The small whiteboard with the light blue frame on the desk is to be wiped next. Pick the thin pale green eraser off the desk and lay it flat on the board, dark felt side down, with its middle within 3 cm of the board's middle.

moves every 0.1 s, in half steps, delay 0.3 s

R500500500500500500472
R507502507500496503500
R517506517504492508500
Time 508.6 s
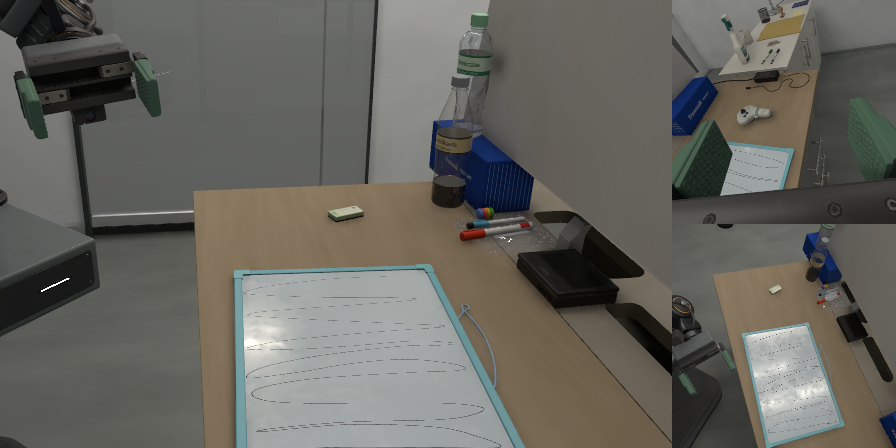C525 R445547412545515412411510456094e351495452

R529512528508486513500
R538516539510480517500
R546518552511476520500
R549522559511474523500
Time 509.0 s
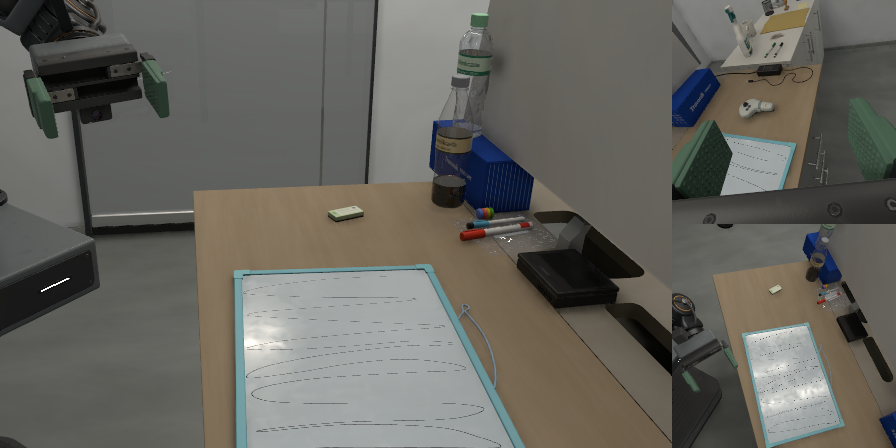C525 R449549417551522417414506449083e352495451

R549522562511470520500
R548522564511468520500
R546524567509468521500
R543524570509468521500
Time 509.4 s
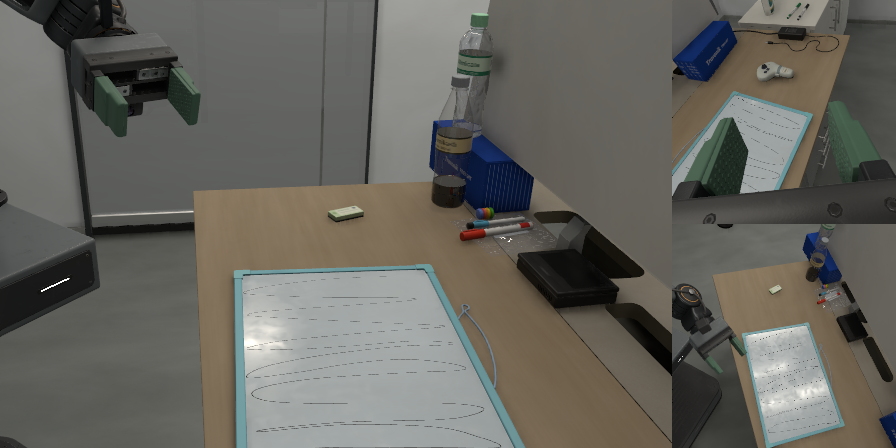C525 R460553430562536431426498433066e356494451

R542524572509468519500
R540524575507468517500
R539526577507466517500
R536526577508464516500
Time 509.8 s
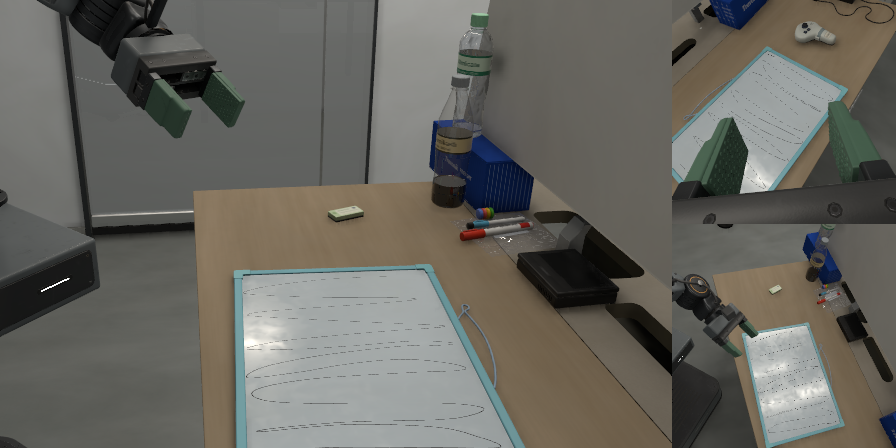C525 R469558443569549447442493419066e362494452

R535526579507464515500
R533528582505464513500
R531528584506464512500
R530530585507464510500
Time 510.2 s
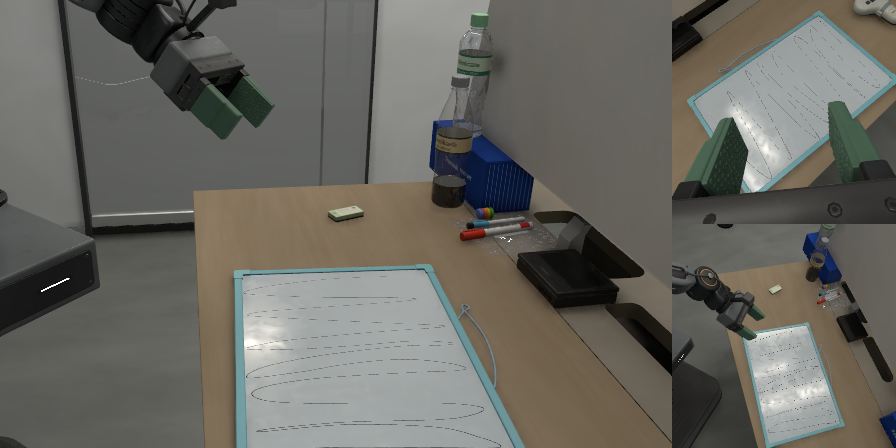C525 R477563460574560468466491406066e370494454

R530532585506462509500
R528532588507462507500
R528534588508462506500
R527538590507462505500
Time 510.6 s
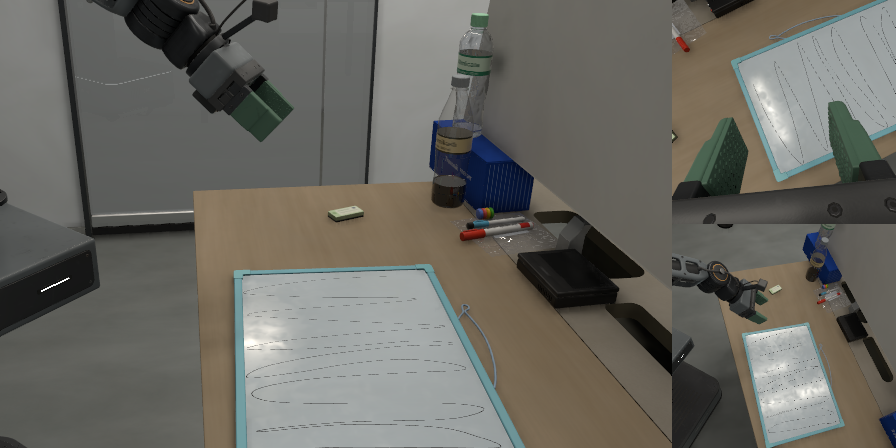C525 R484570479574566491493493400066e379495458

R527542593506462502500
R526544595507462500500
R523540582507468500500
R519532563506476499500
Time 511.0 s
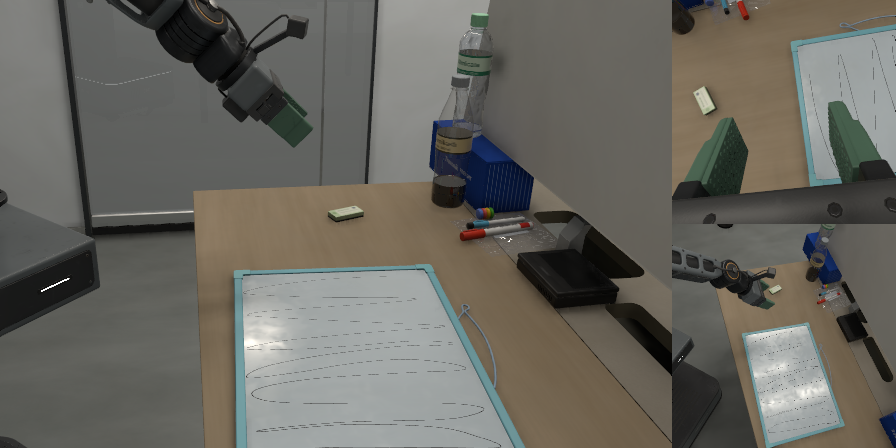C525 R490578499571569514522498402066e390498463

R516528550504480498500
R515526548505480496500
R518536557506478495500
R524552573509474491500
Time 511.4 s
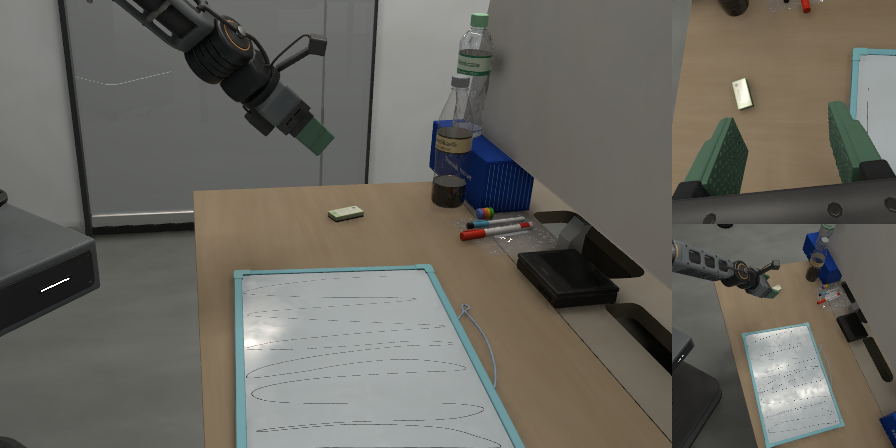C525 R495586515567567532542501409066e400503469

R528566581508474489500
R530574578506474487500
R525574565506478487500
R520572548505484489500
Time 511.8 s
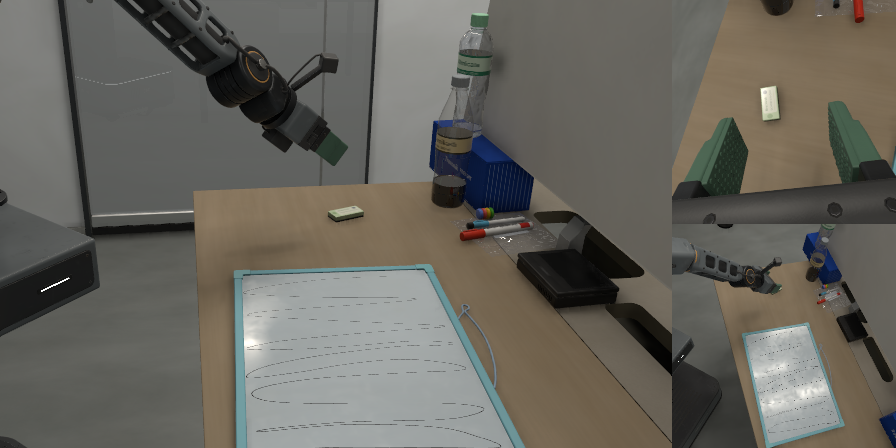C525 R500596529564562546557502418066e411512477

R514558529503490492500
R507544517502494497500
R504528508501496498500
R500512503
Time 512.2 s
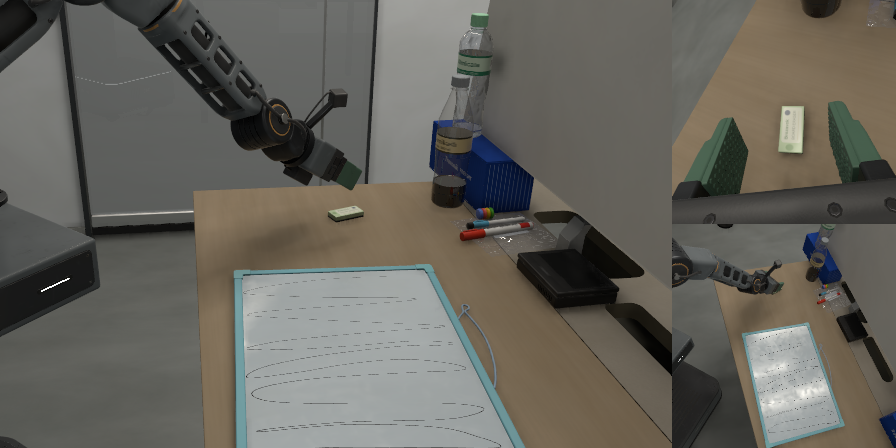C525 R505611541562555556567500426066e421525484

hold
R500500500
hold
R506510502
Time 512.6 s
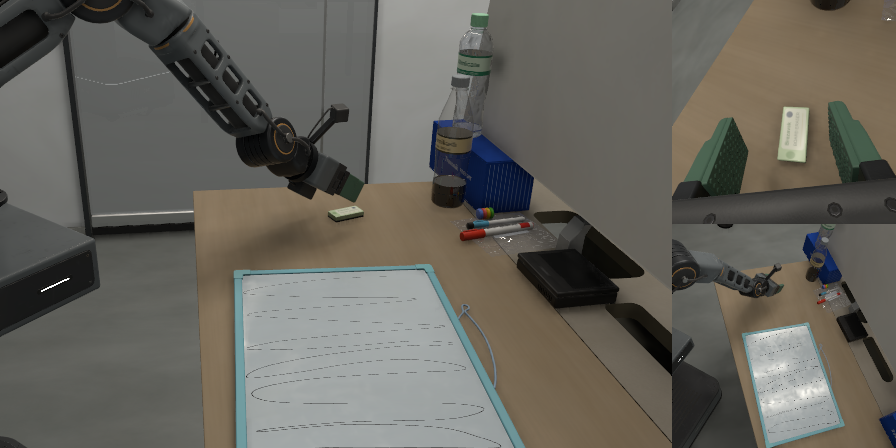C525 R506615542561555557568500427066e423528485

R513524506
R515536510500502500500
R513538509
R510532507
R508524503
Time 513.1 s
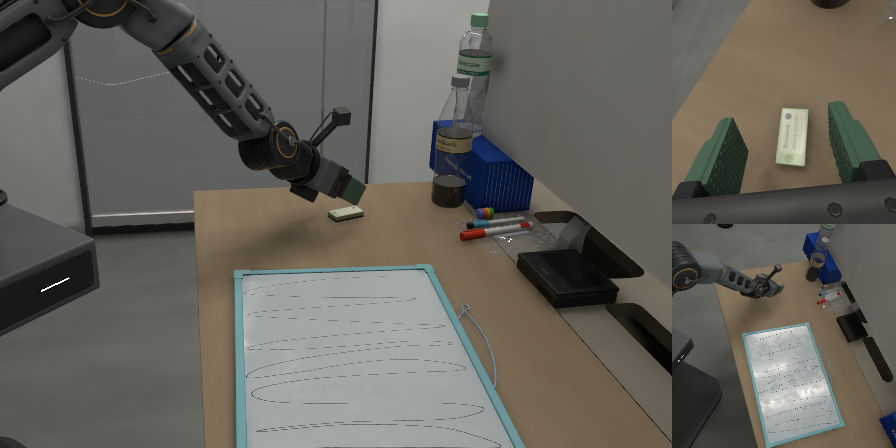C525 R508620543562555557568500427066e425532486

R503514502
R500508500
R500504500
hold
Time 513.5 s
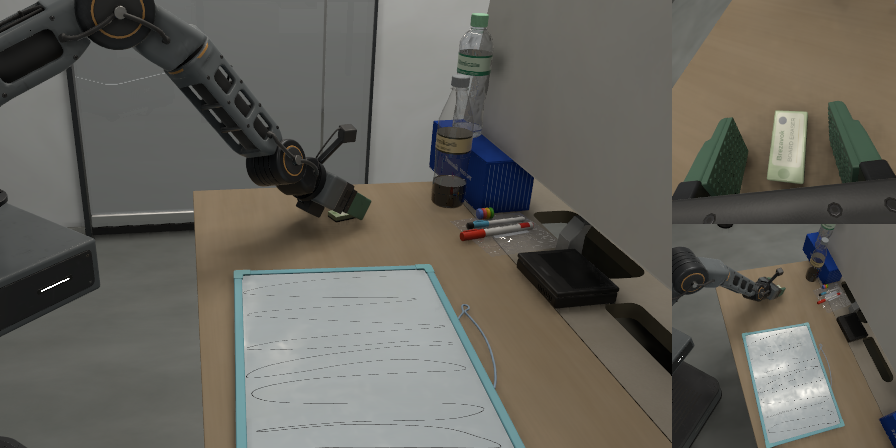C525 R510625544562555557568500426066e427537488

hold
R500498500500500500460
R500498500500500500460
R500500500500500500460
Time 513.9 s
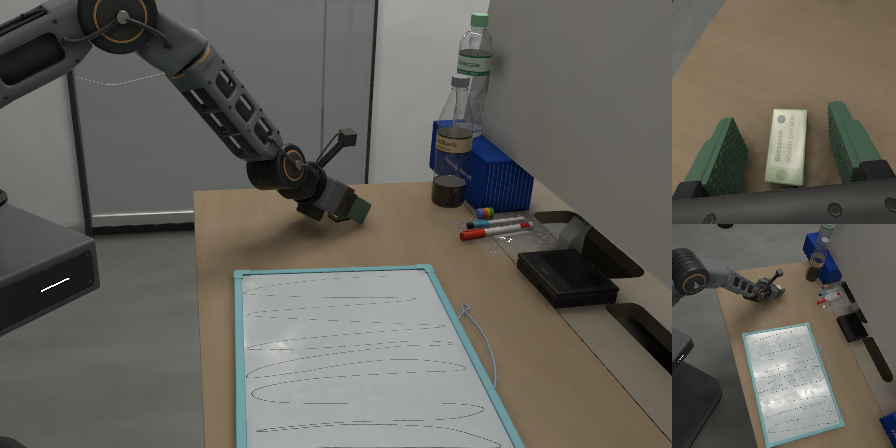C525 R510626544562555557568500426066e428538488

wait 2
R500500500500500500460
R500500500500500500460
R500500500500500500461
hold
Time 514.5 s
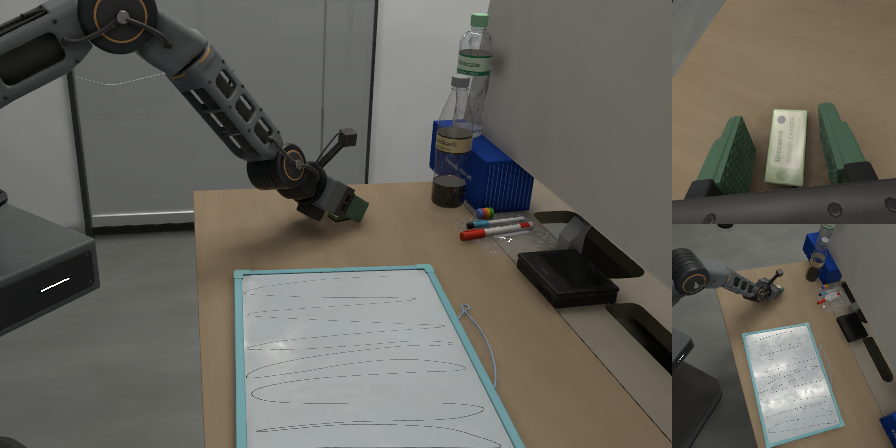C525 R510626544562555557568500426039e428538488

hold
hold
hold
R500480493
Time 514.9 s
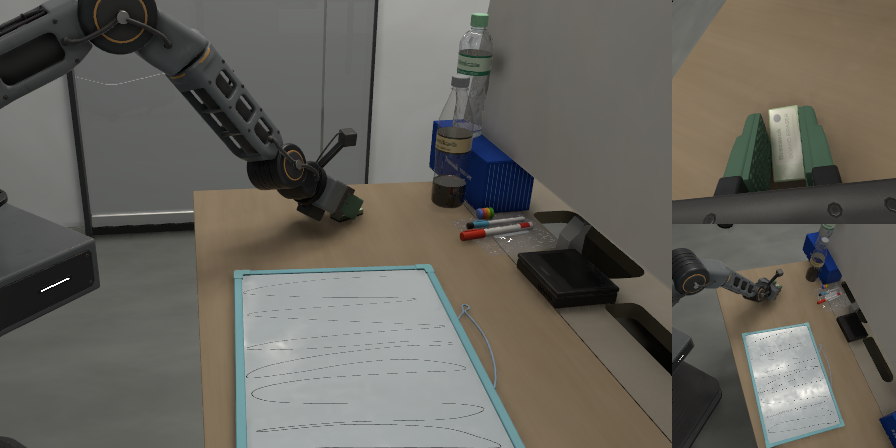C525 R510626544562555557568500426024e428538488

R500460486
R501446464500506500500
R502446442500510500500
R502450421500512500500
R503458406500514500500
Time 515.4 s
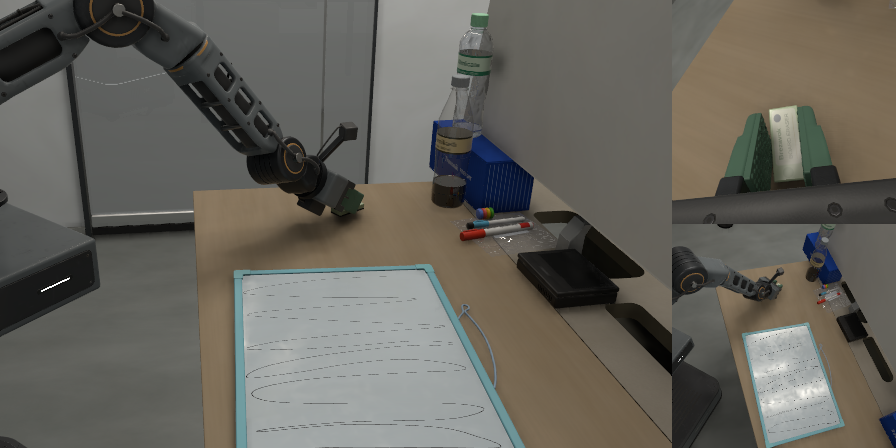C525 R510619540563554556566500425024e425532485

R504468397500514500500
R504476395500514500500
R502482394500514500500
R502486396500514500500
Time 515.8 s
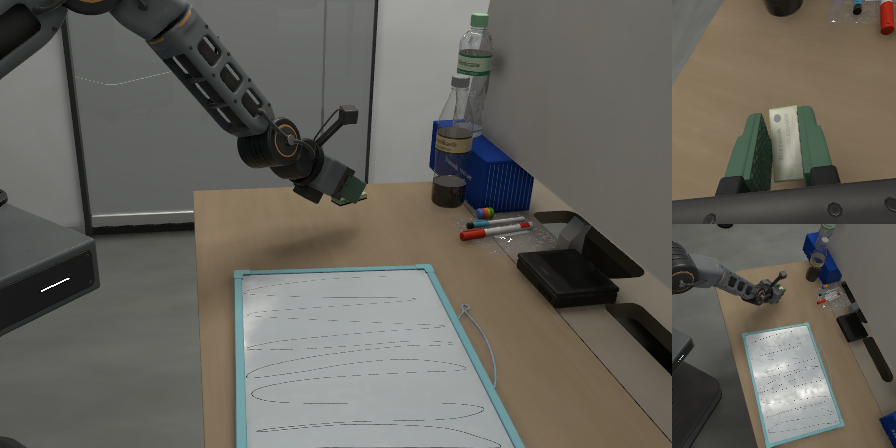C525 R510610524567554550560500420024e422521475

R504492395499514502500
R505496393500514500500
R502498394500514500500
R502502394500514500500
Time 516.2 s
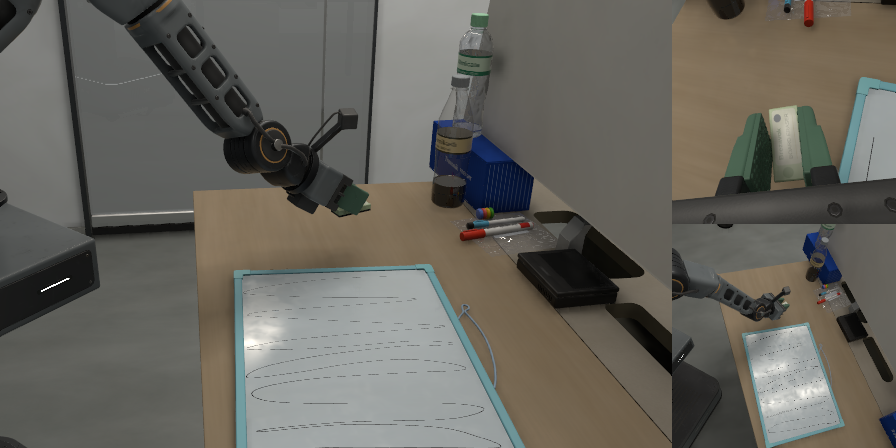C525 R510606501572554543551500414024e420516465

R502506394500514500500
R504510395500514500500
R502514396500514500500
R501520395500514500500
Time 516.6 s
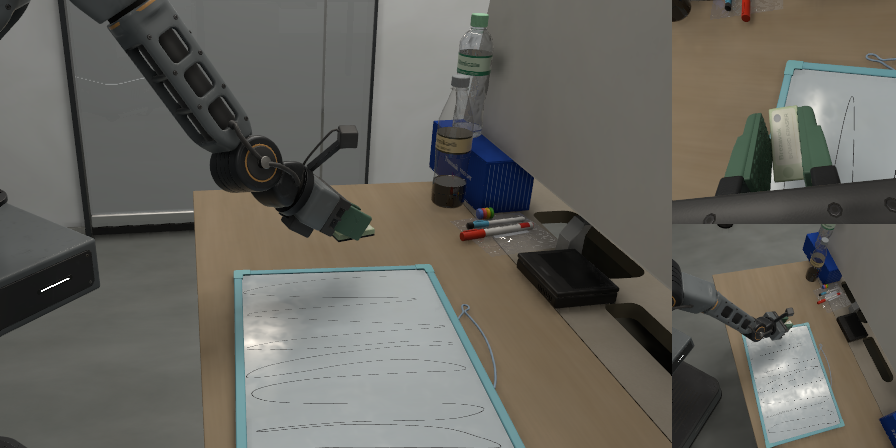C525 R511606477576554535542500409024e419514455

R501528398500514500500
R502536404500514500500
R502542421500512500500
R500546441500508500500
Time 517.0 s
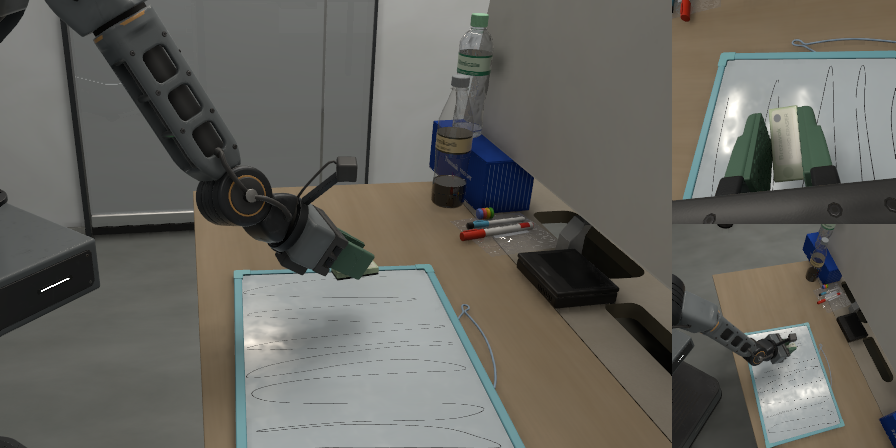C525 R511610454580554527532500405024e421517445

R500542466
R500532486500502500500
R501516496
hold
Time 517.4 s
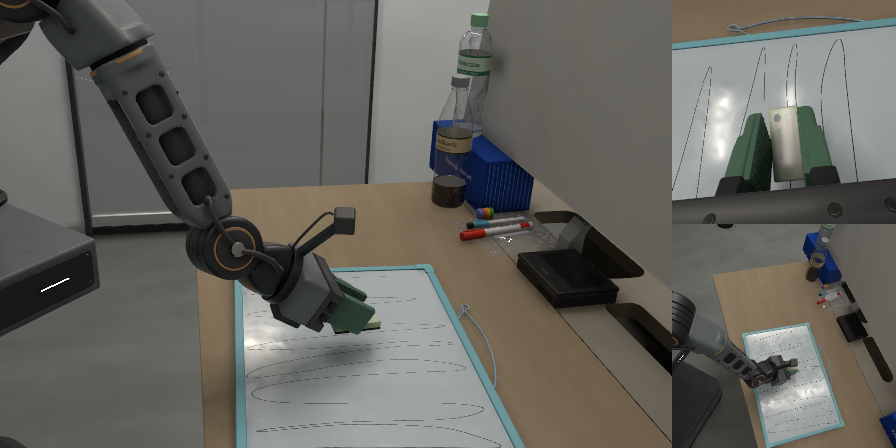C525 R511621437581554522525501403024e426523438

hold
hold
R500504500
R500508500
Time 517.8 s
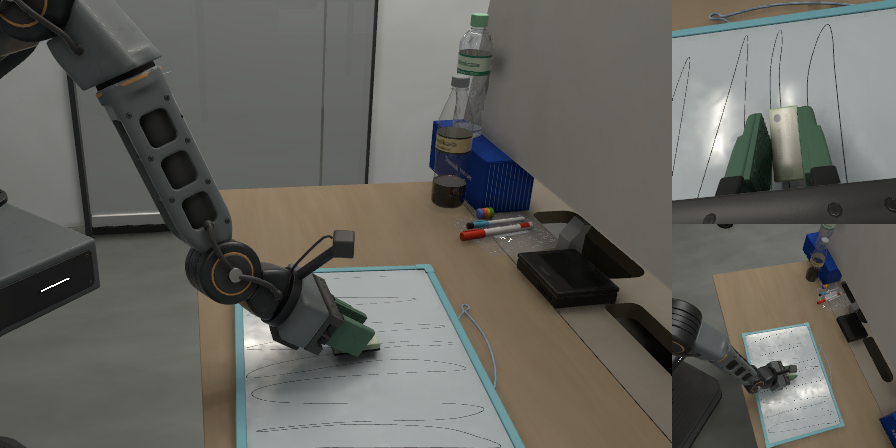C525 R511623437581554521525500403024e427524438

R500510500
R500510500
R500510500
R500510500
R500500500
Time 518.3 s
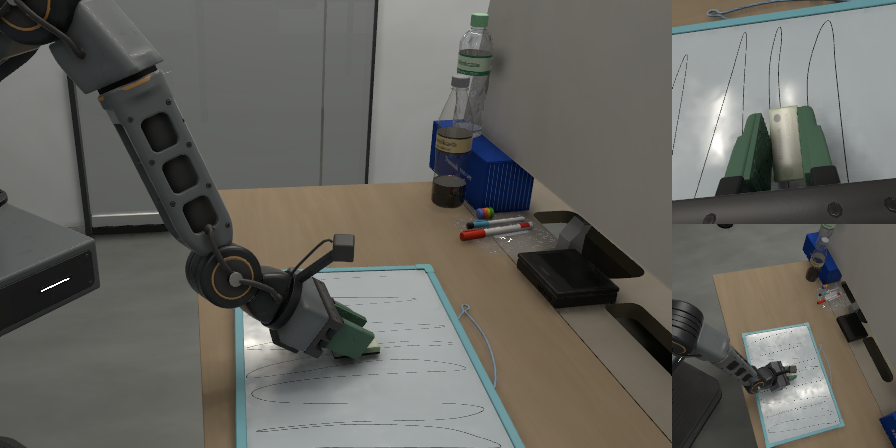C525 R511624437581554521525500403024e428526438

hold
hold
hold
hold
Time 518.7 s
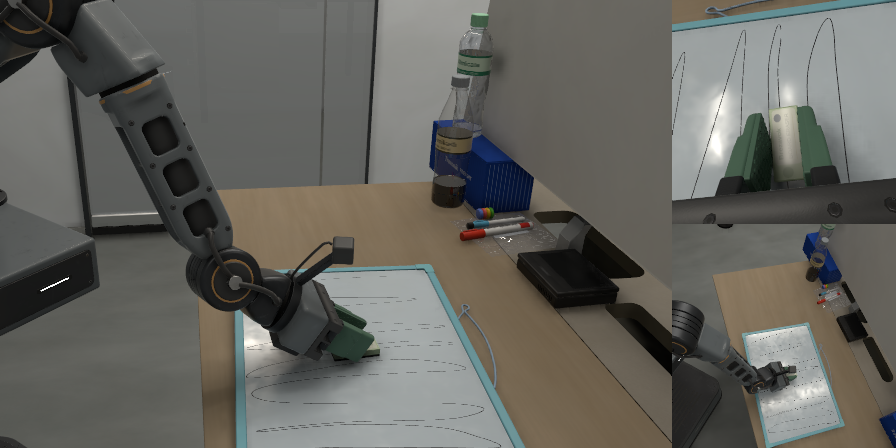C525 R511625437581554521525500403024e428526438

hold
R500500500500500500533
hold
hold
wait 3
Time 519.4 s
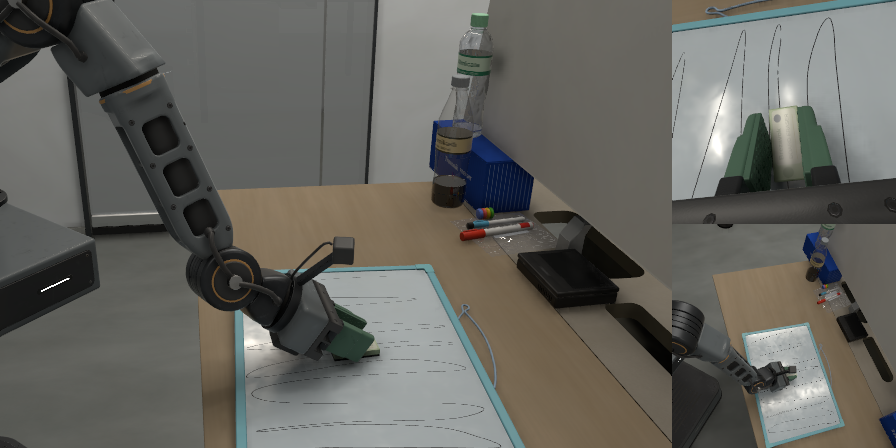C525 R511625437581554521525500403033e428526438

hold
hold
R498494499
R496482499
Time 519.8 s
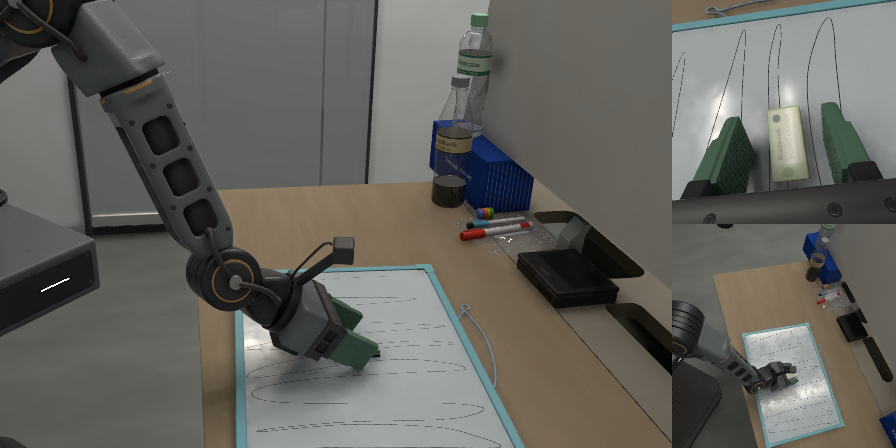C525 R511625437581554521525500403057e428526438

R494464498
R488442496
R477426494
R467418491
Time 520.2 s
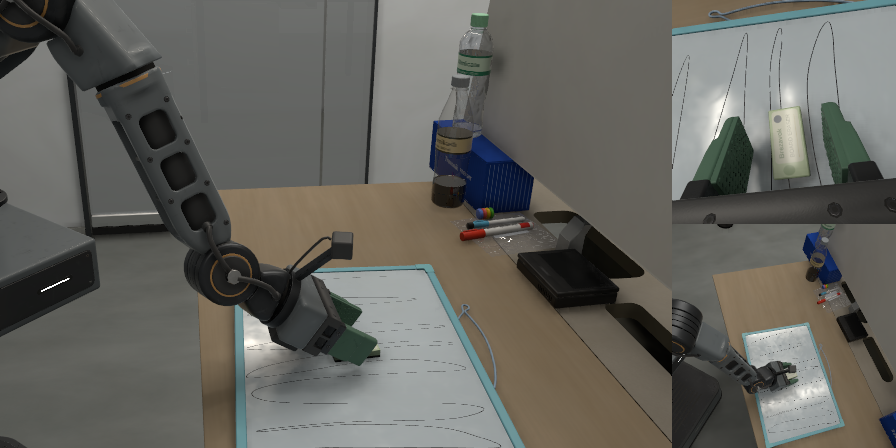C525 R510621437581554521525500403057e426523438

R464422489
R465438490
R473460493
R488482496
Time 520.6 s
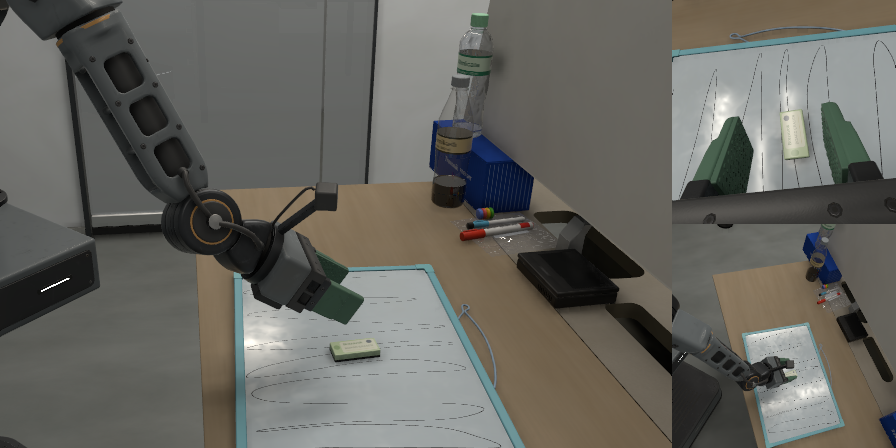C525 R504604435581554521525500403057e413511439

hold
hold
hold
hold
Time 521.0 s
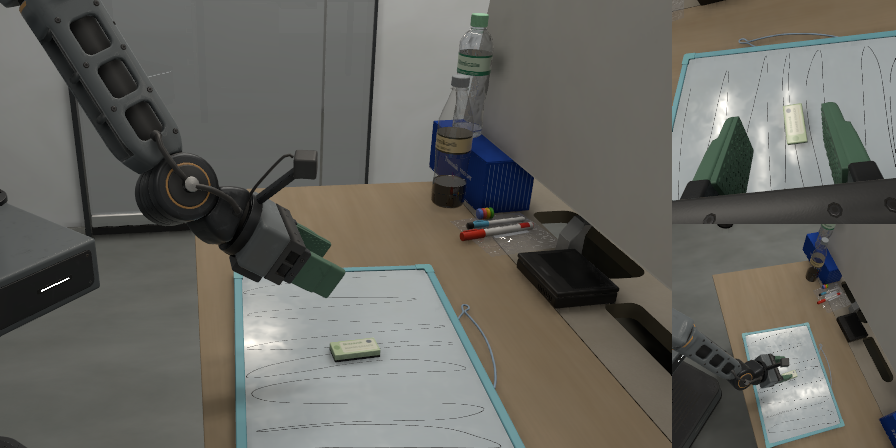C525 R500599434581554521525500403057e408507440

hold
hold
hold
hold
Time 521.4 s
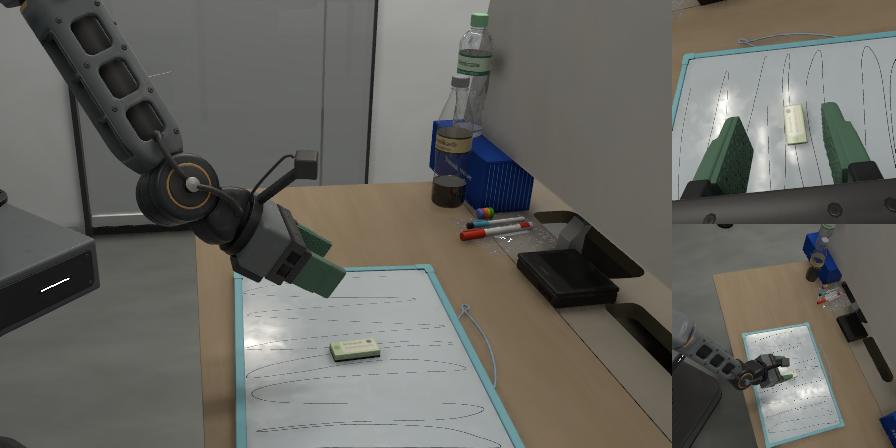C525 R500599434581554521525500403057e408507440

hold
hold
hold
hold
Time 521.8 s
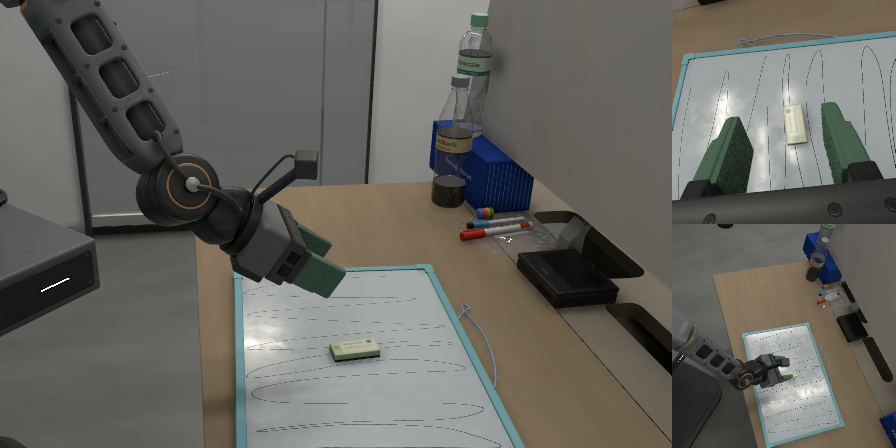C525 R500599434581554521525500403057e408507440

done
